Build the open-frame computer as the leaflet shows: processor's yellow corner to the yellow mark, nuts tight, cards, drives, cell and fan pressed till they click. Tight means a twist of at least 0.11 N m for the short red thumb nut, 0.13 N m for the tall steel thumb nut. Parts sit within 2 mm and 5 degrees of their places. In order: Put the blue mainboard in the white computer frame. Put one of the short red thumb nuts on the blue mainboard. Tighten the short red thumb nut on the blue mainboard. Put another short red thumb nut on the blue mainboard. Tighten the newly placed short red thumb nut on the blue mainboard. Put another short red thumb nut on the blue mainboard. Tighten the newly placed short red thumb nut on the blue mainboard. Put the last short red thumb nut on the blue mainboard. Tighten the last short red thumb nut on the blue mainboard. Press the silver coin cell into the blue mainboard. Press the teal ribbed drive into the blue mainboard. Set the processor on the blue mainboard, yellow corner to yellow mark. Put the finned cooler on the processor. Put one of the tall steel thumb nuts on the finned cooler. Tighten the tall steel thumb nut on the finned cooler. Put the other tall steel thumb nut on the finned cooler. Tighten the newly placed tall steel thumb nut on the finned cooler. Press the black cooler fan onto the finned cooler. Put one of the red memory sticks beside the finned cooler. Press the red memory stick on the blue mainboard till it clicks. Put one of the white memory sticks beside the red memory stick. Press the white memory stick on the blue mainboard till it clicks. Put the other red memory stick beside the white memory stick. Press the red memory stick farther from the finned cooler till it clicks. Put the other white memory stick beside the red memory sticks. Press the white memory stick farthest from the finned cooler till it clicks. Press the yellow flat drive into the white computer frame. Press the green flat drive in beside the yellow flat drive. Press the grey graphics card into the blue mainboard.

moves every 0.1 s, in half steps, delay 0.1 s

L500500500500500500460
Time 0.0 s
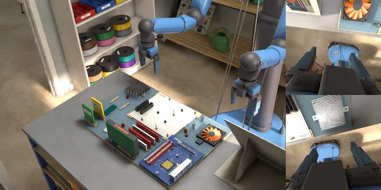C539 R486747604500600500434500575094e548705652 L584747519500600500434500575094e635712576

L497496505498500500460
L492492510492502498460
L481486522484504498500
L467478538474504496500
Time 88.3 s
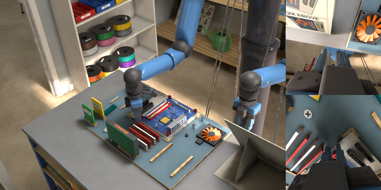C539 R471766533500600500483500599018e527712591 L581756502500600500429500570038e642713551

R521498509
R493500511
R470502508
R467500499
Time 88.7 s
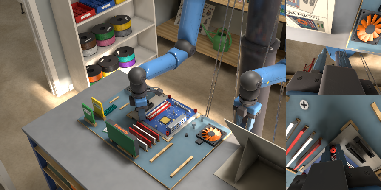C539 R475765535500600500483500599018e529713593 L581756502500600500429500570038e642713551

R481500492
R505500489
R530498492
R534498504
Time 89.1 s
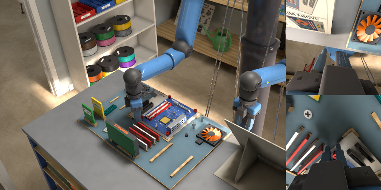C539 R470766533500600500483500599018e527712591 L581756502500600500429500570038e642713551

R521498509
R495500511
R470500508
R466500498
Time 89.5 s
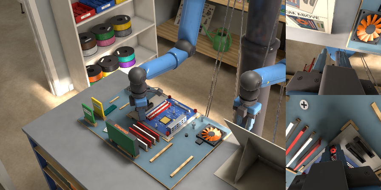C539 R475765535500600500483500599018e529713593 L581756502500600500429500570038e642713551

R481500492
R507500489
R530498492
R532498503
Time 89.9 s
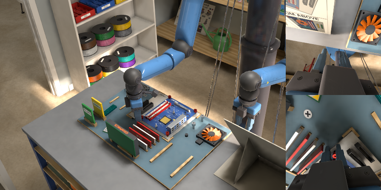C539 R471766533500600500483500599018e527712591 L581756502500600500429500570038e642713551

R519498508
R497500512
R477500509
R473500502
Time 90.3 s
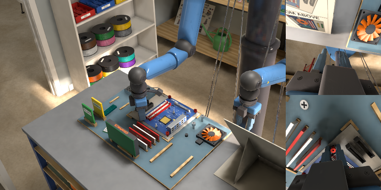C539 R475765535500600500483500599018e529713593 L581756502500600500429500570038e642713551

R480500496
R491500494
hold
hold
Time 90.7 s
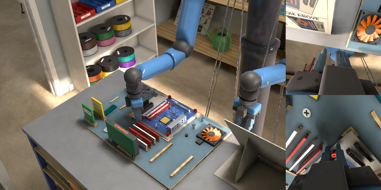C539 R471766534500600500483500599018e527712591 L581756502500600500429500570038e642713551

R502500498
hold
R500500498
R503500497
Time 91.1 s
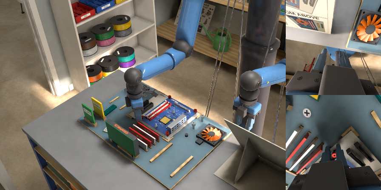C539 R471766534500600500483500599018e527712591 L581756502500600500429500570038e642713551

R513500497
R525498497
R527498500
R513498507
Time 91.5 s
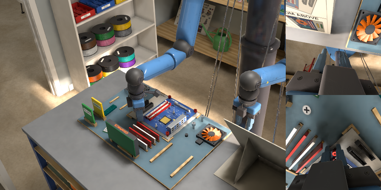C539 R473766534500600500483500599019e528713592 L581756502500600500429500570038e642713551

R495500511
R477500509
R475500501
R485500493
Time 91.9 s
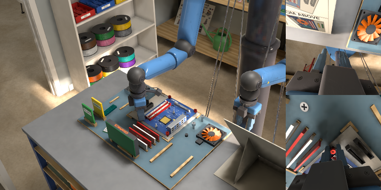C539 R473766535500600500483500599019e528713593 L581756501500600500429499570038e642713551

R504500491
R523500491
R525498499
R515498507
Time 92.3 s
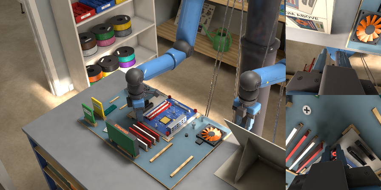C539 R473766534500600500483500599019e528713592 L581756502500600500429500570038e642713551

R497498512
R477500509
R473500500
R485500493
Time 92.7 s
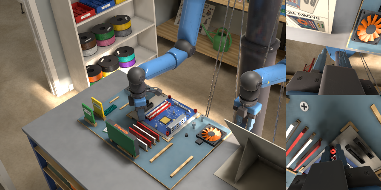C539 R474765535500600500483500599019e528713593 L581756501500600500429499570038e642713551

R505500489
R523500491
R525498499
R515498507
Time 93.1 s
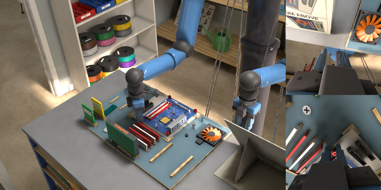C539 R473766534500600500483500599019e528713592 L581756502500600500429500570038e642713551

R495500511
R477500509
R475500501
R485500493
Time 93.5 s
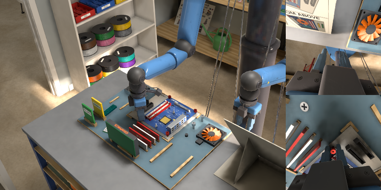C539 R473765535500600500483500599019e528713593 L581756501500600500429499570038e642713551

R505500489
R523500491
R527498500
R515498507
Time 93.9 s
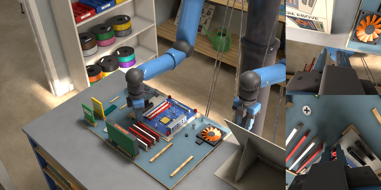C539 R473766534500600500483500599019e528713592 L581756502500600500429500570038e642713551

R495498511
R477500509
R475500501
R487500493
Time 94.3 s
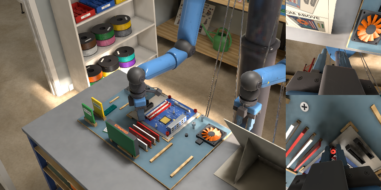C539 R473765535500600500483500599018e528713593 L581756501500600501429499570038e642713551

R504500491
R523500491
R525500499
R517498508
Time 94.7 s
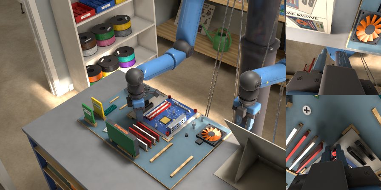C539 R473766534499600500483500599019e528713592 L581756502500600500429500570038e642713551

R497498512
R477500509
R473500500
R483500492
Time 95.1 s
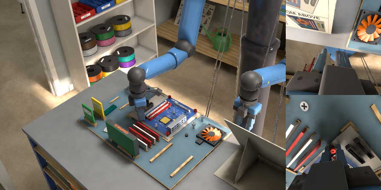C539 R474765535500600500483500599019e529713593 L581756502500600500429500570038e642713551

R502500490
R522500493
R525500499
R517498508
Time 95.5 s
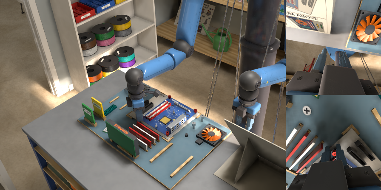C539 R473766534499600500483500599018e528713592 L580756502500600500429500570038e642713551

R497498512
R477500509
R475500501
R483500492
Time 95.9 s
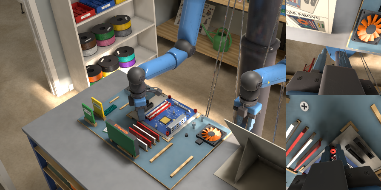C539 R474765535500600500483500599019e528713593 L581756502500600500429499570038e642713551

R502502490
R522500493
R525498499
R515498507
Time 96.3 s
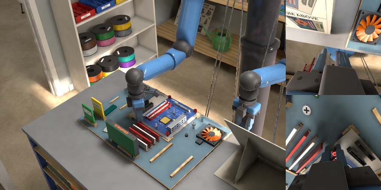C539 R473766534500600500483500599018e528713592 L580756502500600500429500570038e642713551

R501498513
R483500511
R483500504
R498500500
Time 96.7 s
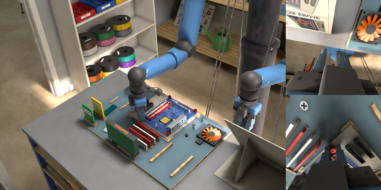C539 R474765535500600500483500599019e529713593 L581756501500600501429499570038e642713551

R509500498502484500500
R509500498500456500500
R505500497500438500500
R503500497500432500500
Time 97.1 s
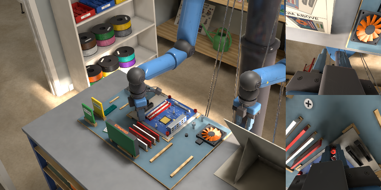C539 R474766535500600500474500596018e529713593 L581756502500600500429500570038e642713551

R500498498500448500500
R498500500500476500500
R498500500
hold
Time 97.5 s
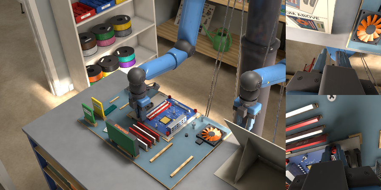C539 R475766534500600500436500577018e529713592 L581756502500600500429500570038e642713551

R500498500500500500482
hold
R502500500
hold
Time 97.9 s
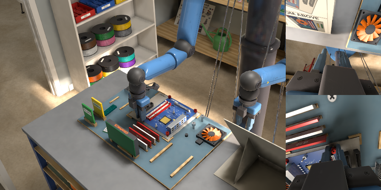C539 R474766534500600500436500577018e529713592 L581756502500600500429500570038e642713551

hold
hold
R500500500500524500500
R500500502500566500500
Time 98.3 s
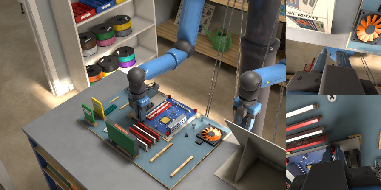C539 R474766534500600500436500577014e529713592 L581756502500600500429500570038e642713551

R500500502500572500500
R500500502500538500500
R500500500
hold
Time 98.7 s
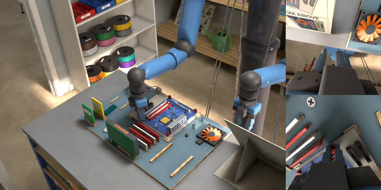C539 R474766534500600500470500595013e529713593 L581756502500600500429500570038e642713551

hold
R500500502500544500500
R500500502500580500510
R500500502500558500504
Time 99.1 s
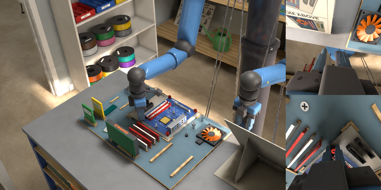C539 R474766534500600500492500600013e529713593 L581756502500600500429500570038e642713551

hold
R500500500500504500500
hold
hold
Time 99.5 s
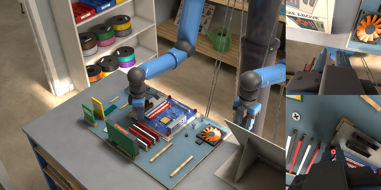C539 R474766535500600500509500600017e529713593 L581756502500600500429500570038e642713551

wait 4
R500496500
R500482500
R497466497500496502512
R484464490495484505500
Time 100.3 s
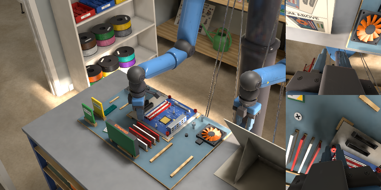C539 R474763534500600500509500600017e529713593 L581756502500600500429500570038e642713551

R469472481492472510500
R452484469488456518500
R437492459487444524500
R432496456488438526500
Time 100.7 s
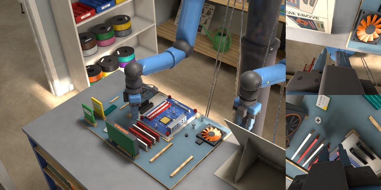C539 R466758529491599491482507598029e527712591 L581756502500600500429500570038e642713551

R430500456489438530500
R435510459491444531500
R446522465494452527500
R461526475495466521500
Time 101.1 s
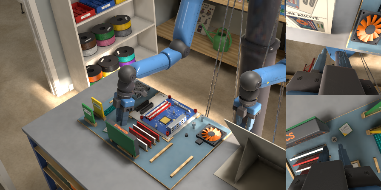C539 R453759521478595479444506583029e523711589 L581756502500600500429500570038e642713551

R477522485497480514500
R489514493498490508500
hold
hold
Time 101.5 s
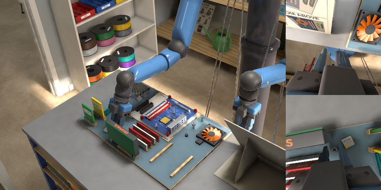C539 R447763517472592472429500571029e521710588 L581756502500600500429500570038e642713551

hold
R500512500
R500524500
R500528500500500498500
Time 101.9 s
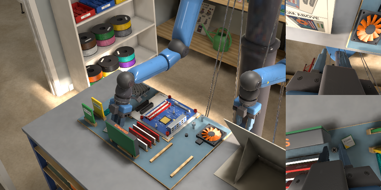C539 R447765517472592472429500571029e521710588 L581756502500600500429500570038e642713551

R500526500
R500516500
hold
hold
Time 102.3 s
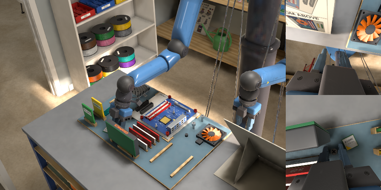C539 R447770517473592472429500571029e521710588 L581756502500600500429500570038e642713551

R502500500500500500482
hold
hold
hold
hold
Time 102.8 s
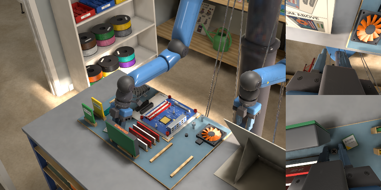C539 R447770517473592472429500571029e521710588 L581756502500600500429500570038e642713551

hold
hold
hold
R506498510
R512498521
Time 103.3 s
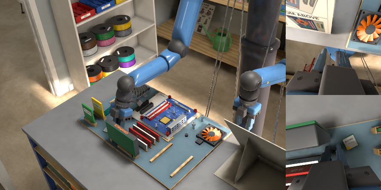C539 R447769517473592472429500571017e521710588 L581756502500600500429500570038e642713551

R513504525
R509500516
hold
hold
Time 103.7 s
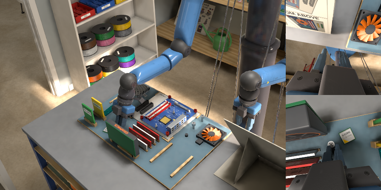C539 R449770521473592472429500571011e524712591 L581756502500600500429500570038e642713551

R500498500
hold
R500500500500500500518
hold
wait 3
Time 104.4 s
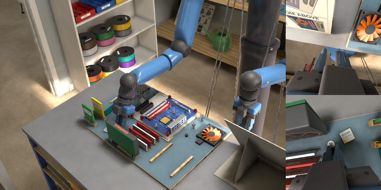C539 R449770521473592472429500571013e524712591 L581756502500600500429500570038e642713551

hold
hold
R496496491500500502500
R492494482499500504500
